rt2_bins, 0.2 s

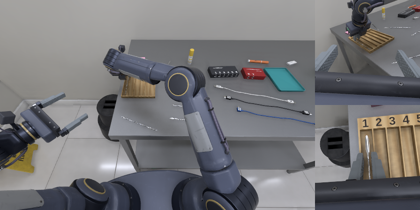R 648 136 34, 57 -4 -82, -5 -100 1, 14. L 348 280 156, 77 -62 -15, -63 -74 -24, 110. Camera 47 -2 541, 60 -3 -80, -5 -100 0

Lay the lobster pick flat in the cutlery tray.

0 128 128 128 128 128 128 223 128 128 128 128 128 128 0
